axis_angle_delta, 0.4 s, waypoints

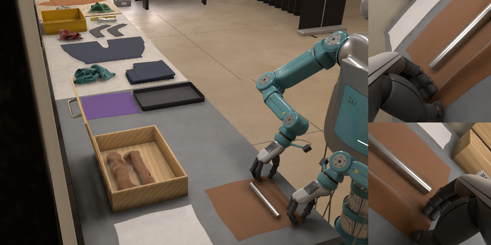R 398 -103 865, 2 0 -100, 100 -3 2, 28, tips 15 26 124, 21 69 125, 4 69 125. L 400 118 864, 2 0 -100, -100 4 -2, 14, tips 16 -36 122, 21 -64 124, 4 -66 124. Base. Camera 1070 892 1736, -30 -82 -48, -94 34 0

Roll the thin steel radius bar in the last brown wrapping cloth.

right position: 0.1 0.0 -0.2; rotation: -0.77 -0.64 0.01 0.1; gripper: 0.8; thumb: 0.1 1.3 -0.3; index: 0.0 -0.9 -0.1; middle: 0.0 -0.5 -0.1
left position: 0.0 0.1 -0.1; rotation: 0.63 0.71 0.30 0.3; gripper: 2.4; thumb: -0.1 0.9 0.2; index: 0.0 -0.2 0.2; middle: 0.0 -0.1 0.1
base: 0.0 0.0 0.0
